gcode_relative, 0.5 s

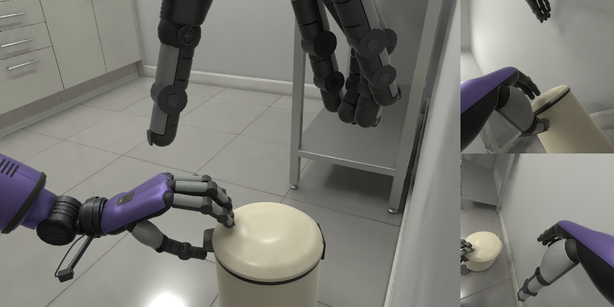R 558 -40 780, 0 0 -100, 100 0 0, 168, tips 26 -18 216, 37 182 218, 7 183 219, -22 184 213, -49 181 180. L 551 255 365, 79 -19 -59, -57 13 -81, 88, tips 26 -25 217, 37 -139 219, 7 -139 220, -22 -140 213, -48 -144 191. Camera 434 -385 932, 23 84 -48, 96 -29 -5

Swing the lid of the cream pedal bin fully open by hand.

T1 G91 G1 X0.1 Y0.0 Z0.0
T2 G91 G1 X12.0 Y-3.6 Z27.8 A0.0 B0.0 C0.0 S87.6
